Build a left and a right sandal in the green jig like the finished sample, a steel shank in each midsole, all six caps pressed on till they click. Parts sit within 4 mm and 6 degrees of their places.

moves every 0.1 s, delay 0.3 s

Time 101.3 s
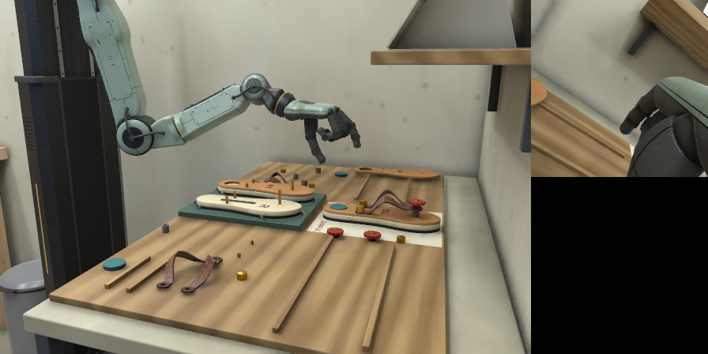C515 R553559543543588483584453471054t520506649i519606650m508552589r487549579e422551562

R519501511492484502500
R519501512492484502500
R518501511492484501500
R518501511492484502500
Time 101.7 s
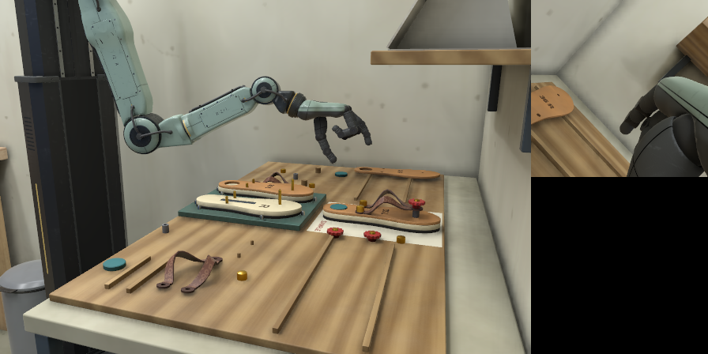C515 R562559548546587482588453499054t520506649i519606650m508552589r487549579e428550560

R518501511491484502500
R518502511491484502500
R518502511491484502500
R518502511491484502500
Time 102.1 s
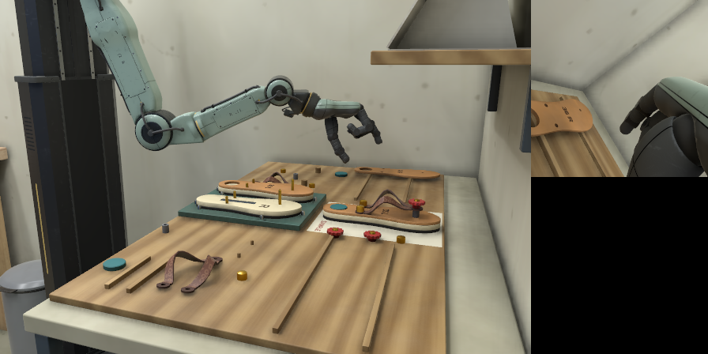C515 R571560554548586482586459531054t520506649i519606650m508552589r487549579e437547559

R518503511491485502500
R518503511492485502500
R518503512491484502500
R518503511491484502500
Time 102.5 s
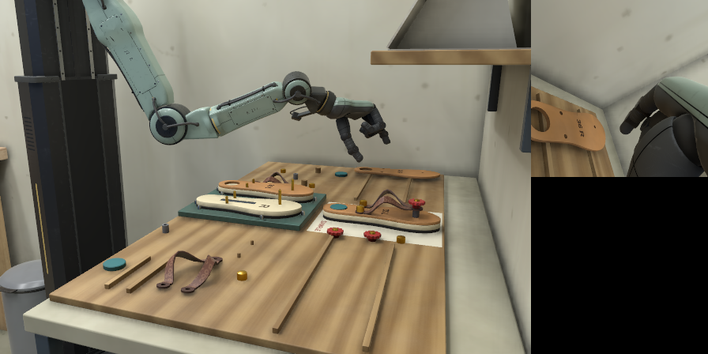C515 R579561559550585482578466553054t520506649i519606650m508552589r487549579e448542558

R518504511491485502500
R518505511491485502500
R518506511490485502500
R518506511490485502500
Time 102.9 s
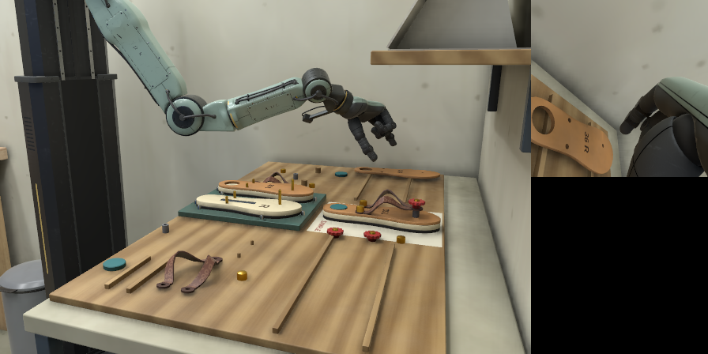C515 R587562564551584482563478574054t520506649i519606650m508552589r487549579e459535557

R516508510491486502500
R514510509493488502500
R510511507495491501500
R507510504496495500500
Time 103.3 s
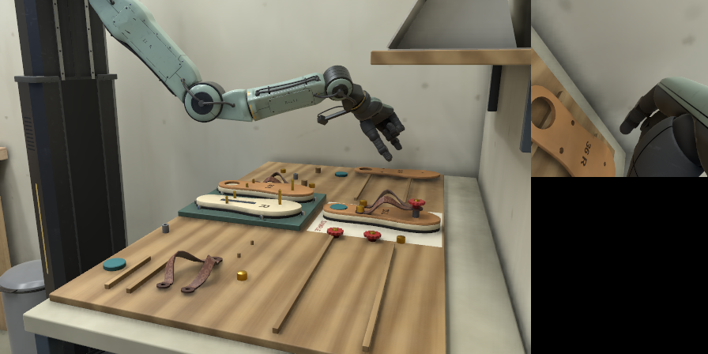C515 R596566569554582481542494591054t520506649i519606650m508552589r487549579e471525557

R503507502498498500500
R500502500500499500500
hold
hold
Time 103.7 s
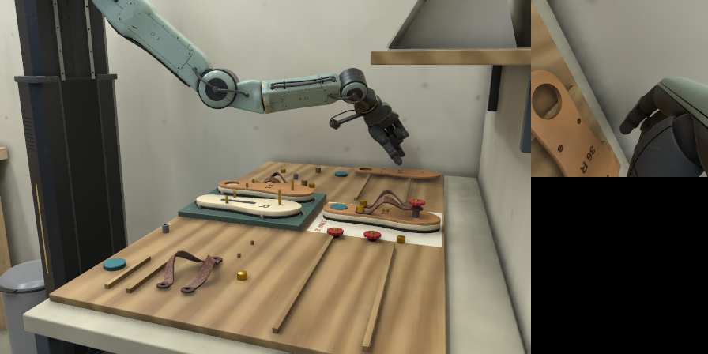C515 R599570572554582481533500594054t520506649i519606650m508552589r487549579e476520558

R500502498500501501500
R500505497
R500508498500501500500
R500511499500501500500
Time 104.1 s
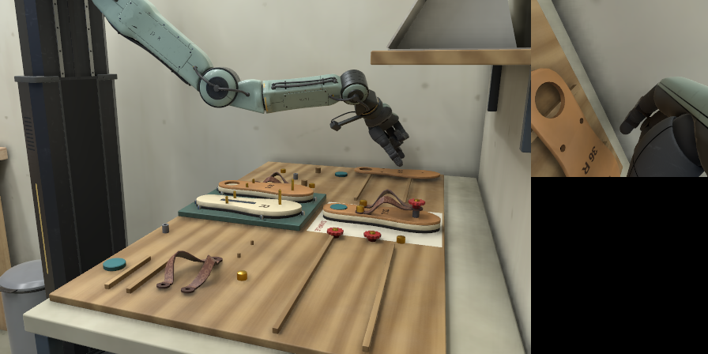C515 R599570572554582481533500594054t520506649i519606650m508552589r487549579e477520558

R500513499
R500514500
R500512500
R500508500t500502500i500498500
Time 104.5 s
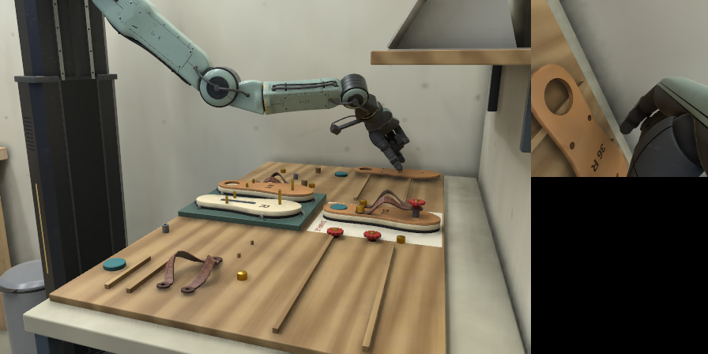C515 R599574571554582480534500594054t520506649i519606650m508552589r487549579e477520558

R499504500t500505500i500494500
hold
R500500500t500505500i500495500
Rt500504500i500495500
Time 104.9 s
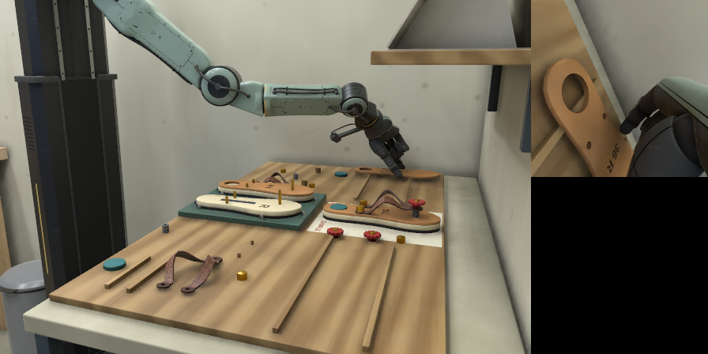C515 R599579571554582480534500594053t520507649i519605650m508552589r487549579e477519558

Rt500504500i500495500
Rt500502500i500498500
Rt500506500i501495500m500500498r500500498
Rt500510500i501491500m500500496r500500496
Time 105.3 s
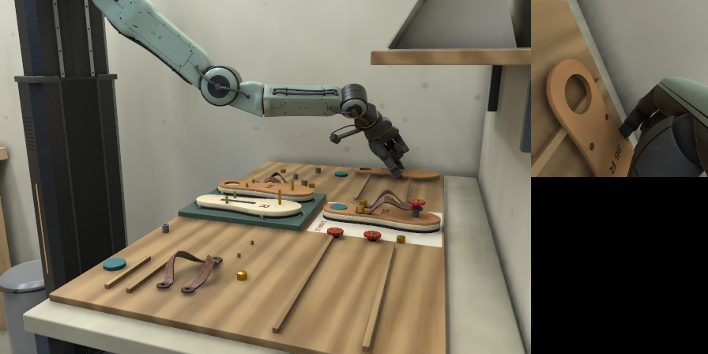C515 R599579571554582480534500594045t520512649i519599650m508552589r487549579e477519558

R500499500i501490500
R498493499t501511499i501489499m500500496r500500497
R495485496i501489499m500500496r500500497
R486483489m500500496r500500497
R478483482t500511499m500500496r500501497
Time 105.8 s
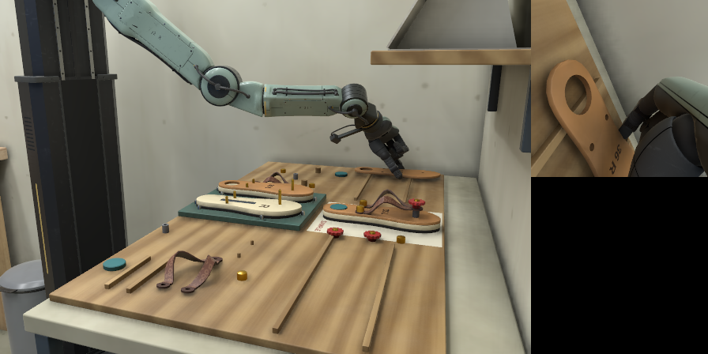C515 R599577570554582480534500594043t520513649i520598650m508552584r487549575e477520558

R470486476m500500496r500501497
R463487470
R459490468m500501497r500501497
R458492467
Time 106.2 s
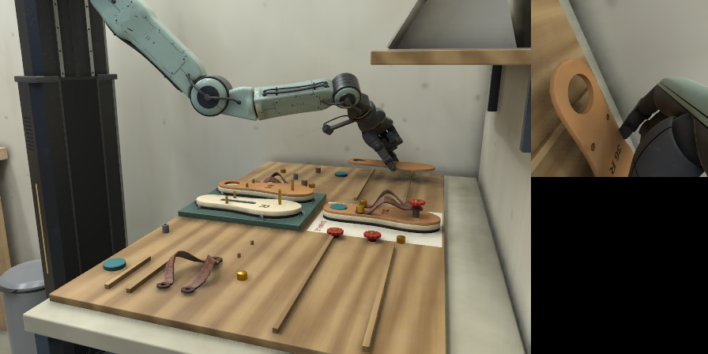C515 R590571563554582480534500594043t520513649i520597650m508552579r486550571e468528555

R458494466
R458494466m500501499r500501499
R458495466500501501500
R458496466
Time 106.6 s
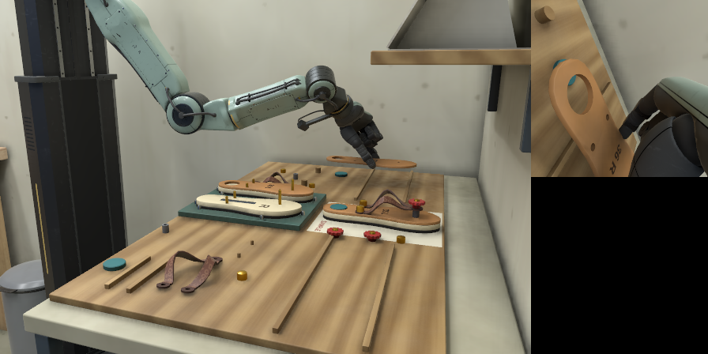C515 R572566548554582480534500594044t520513649i520597650m508553576r486551568e454538550

R458496466
R458497466
R458497466
R458498466
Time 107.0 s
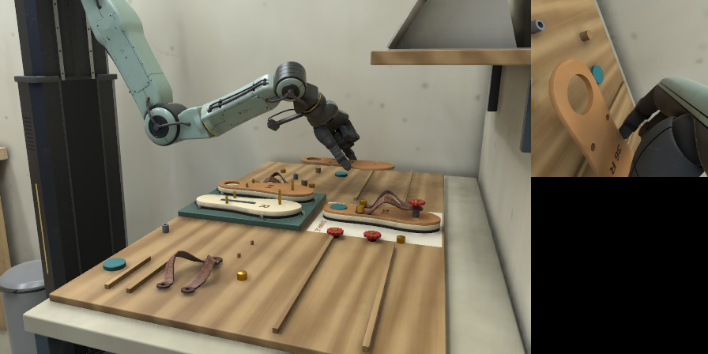C515 R553564533554582480535500594044t520513649i520597650m508554576r486551568e441544546

R458498465
R458498465
R457499466
R457499466
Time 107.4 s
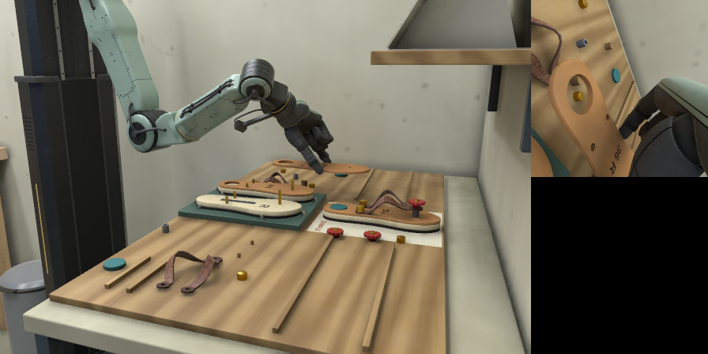C515 R534563518554582480535500594044t520513649i520597650m508554576r486551568e431547543

R458500466
R458500466
R460500467
R463501470
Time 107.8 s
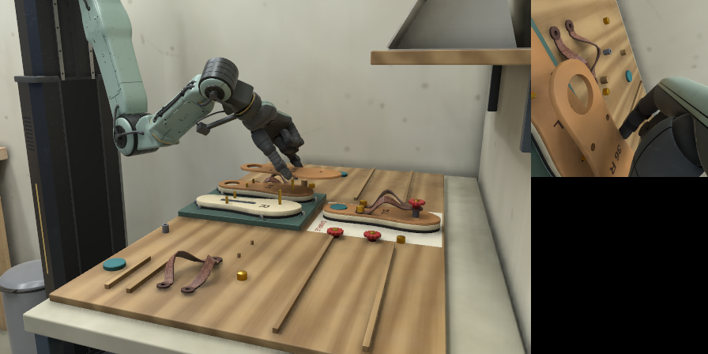C515 R515562503554582480535500594044t520513649i520597650m508554576r486551568e423548539

R470503476
R479503482
R489502489
R496501496
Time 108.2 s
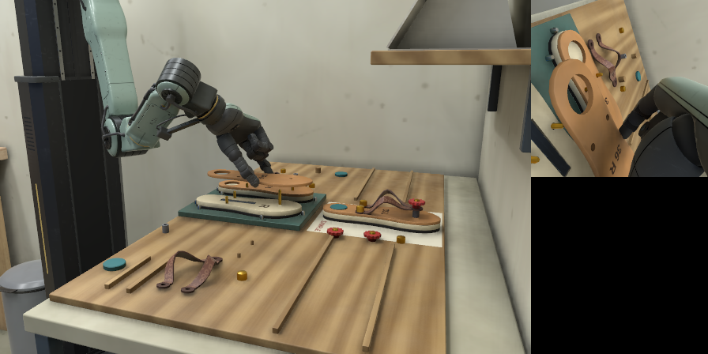C515 R500563490554582480535499594044t520513649i520597650m508554576r486551568e419548536

hold
hold
R500500500t501511499
R500503500500501499500
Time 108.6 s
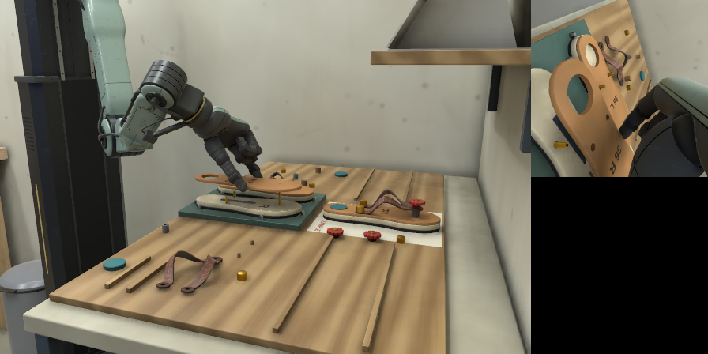C515 R497563487554582480535500594044t520513649i520597650m508554576r486551568e418548535

R499505501
R499505502499500498500
R500505501
R500506500
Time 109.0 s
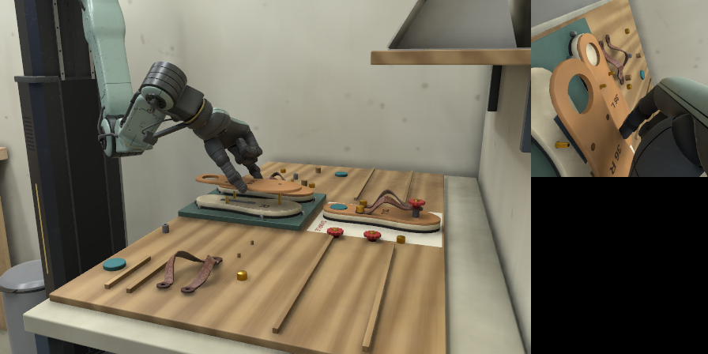C515 R496565487554581479536500593044t520513648i520598650m508554576r486551568e417549536

R500506500
R500505500
R500505500
R499505500
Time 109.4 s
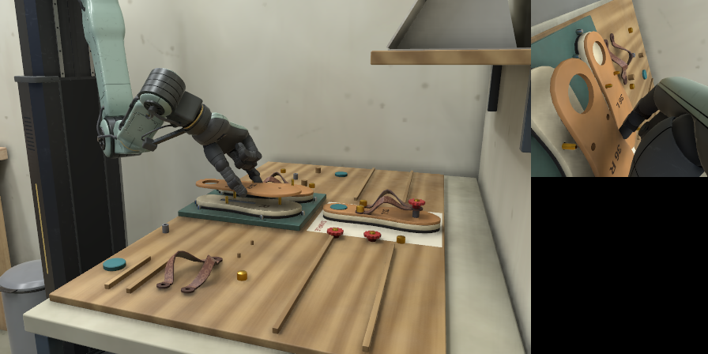C515 R496567487555581479536500593044t520513648i520598650m508554576r486551568e416549537

R499505500
R500506500
R500506500
R500505500
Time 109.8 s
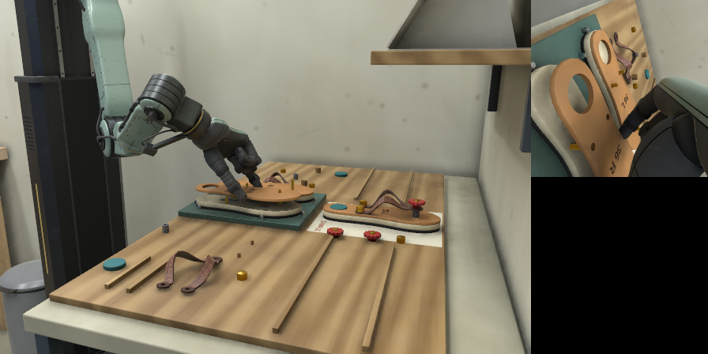C515 R496569487555581479536500593044t520513648i520598650m508554576r486551568e416549538

R500505500
R500505500
R500505500
R500504500
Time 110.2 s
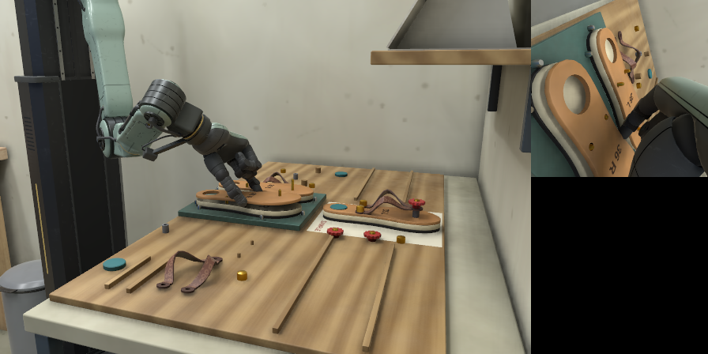C515 R496572487555581479536500593044t520513648i520598650m508554576r486551568e416550538

R500503500
hold
hold
hold
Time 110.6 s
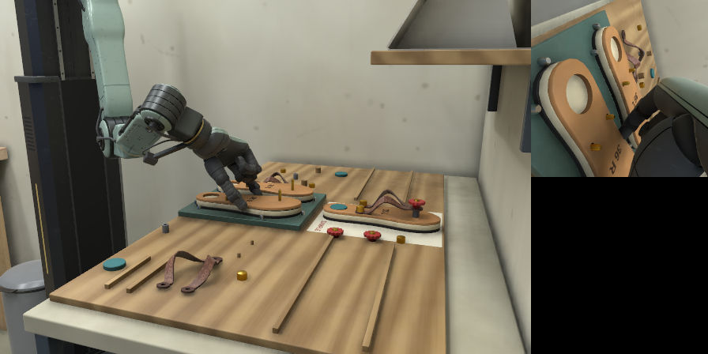C515 R496574487555581479536500593044t520513648i520598650m508554576r486551568e415550539

R500499500t501505500i500495500
Rt499500500i500499500
R500499500t500499500i500501500
hold
Rt500499500i500501500
R500499500501500500500
R499496500501501500500t500496500i500504500
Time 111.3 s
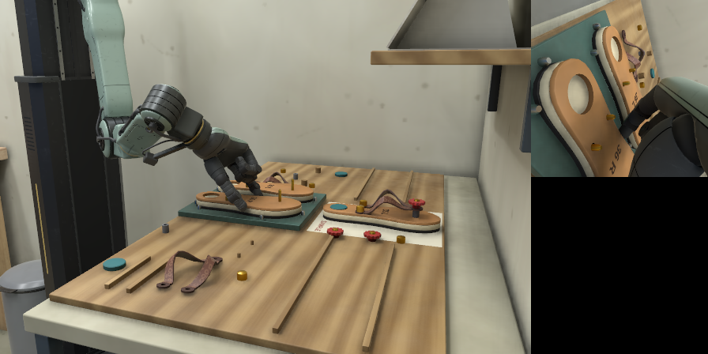C515 R496573487555581479536500593046t520511648i520599650m508554576r486551568e415550539

R498492499502503500500t500494500i500507500m500499505r500498505
R497492496505507500500t500494500i500507500m500499507r500499506
R496494494508510500500m500500507r500499506
R494496493510512500500m500500507r500499506
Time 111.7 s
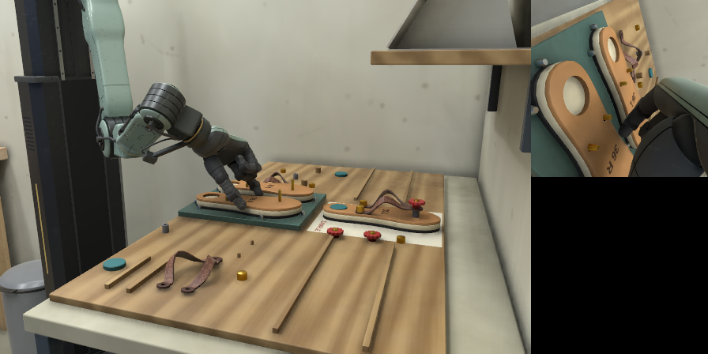C515 R496571487555581479539497592054t520507648i520605650m508553579r487550571e415550539

R494497492510514500500t500504500i500498500m500499507r500498506
R493497492510515500500t500503500i500499500r500499504
R494497492510515500500t500507500i500495500m500500501r500500501
R494498492509515501500t500502500i500499500m500500501r500500501
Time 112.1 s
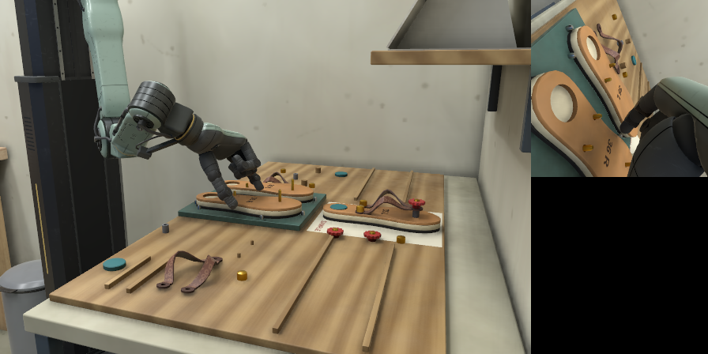C515 R494570484551584481554486583056t520505648i520607650m508553587r487549578e414550538

R494498492509515501500t500502500i500498500
R493499492509515500500t500499500
R493499493509515500500
R494499493509515501500
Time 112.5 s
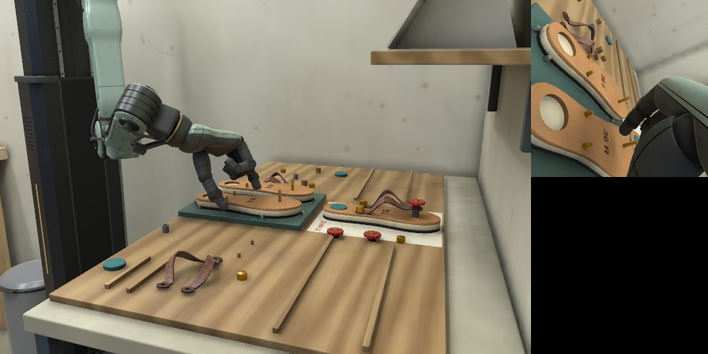C515 R491569480545587483572475565049t520510648i520604650m508552590r487548580e411551540

R494499492508515501500
R494500493507514501500
R495500494506513501500
R496500495504510501500
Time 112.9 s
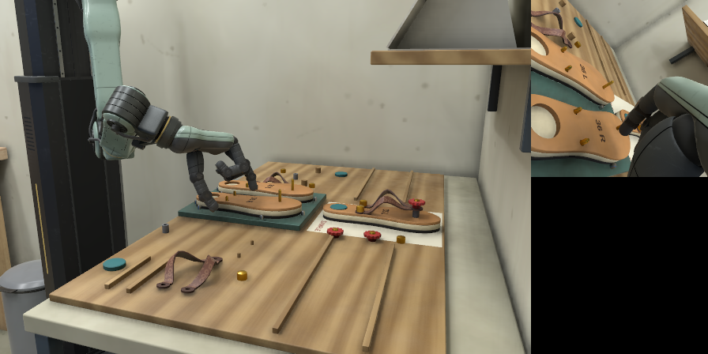C515 R487568476540590486586468540050t520509648i520604650m508552590r487548580e409551543

R497501497503506500500
R499501499502503500500
hold
R500500500
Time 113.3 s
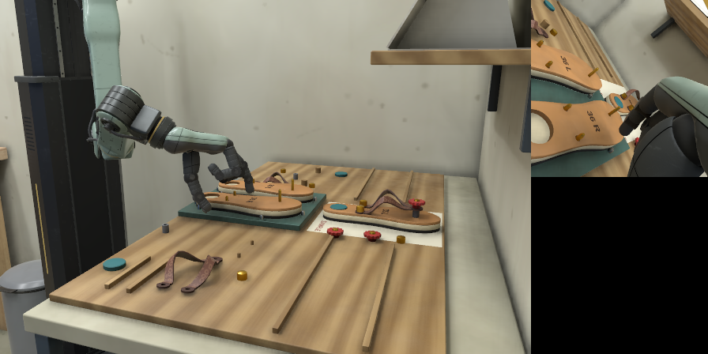C515 R485569475538592487591467526050t520509648i520604650m508552590r487548580e408552545

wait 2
Rt500497500i500503500
Rt499491501i499510501
Rt500486501i500513500
Rt501488500i501512499
Rt500488498i500511498
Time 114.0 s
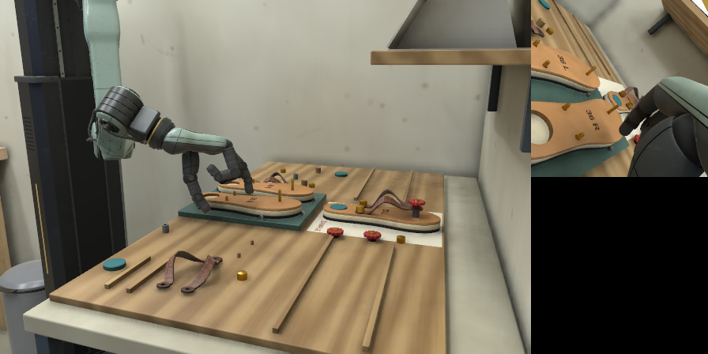C515 R485569475537592487591467526056t520505649i519608651m508552590r487548580e408552545

Rt500492498i500508498
hold
hold
hold
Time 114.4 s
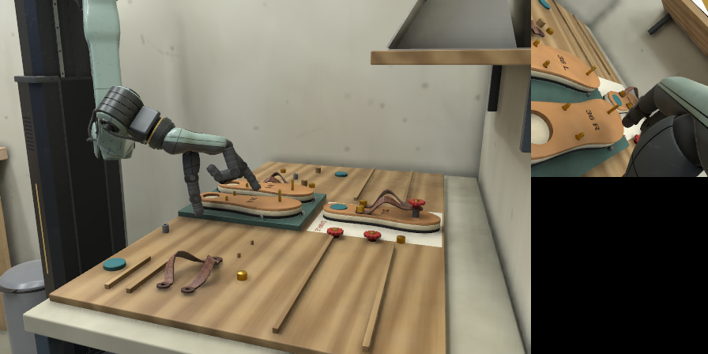C515 R485569475537592487591467526078t520491648i519623649m508552590r487548580e408552545

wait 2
R497498497501504500500t500507501i500492502
R494497492503508501500t500510501i500489502
R490497488505511501500t500512501i500487501
R488497485507514501500t500511500i500489500
